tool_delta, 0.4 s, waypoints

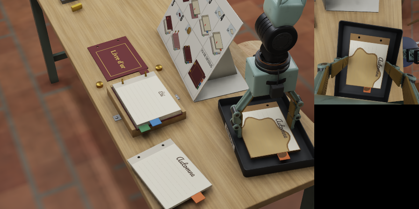R 258 1107 1071, 1 100 0, 99 -1 17, 143. Camera 1130, -3 68 73, 100 5 0

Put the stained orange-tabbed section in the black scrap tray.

R500500505500500500488
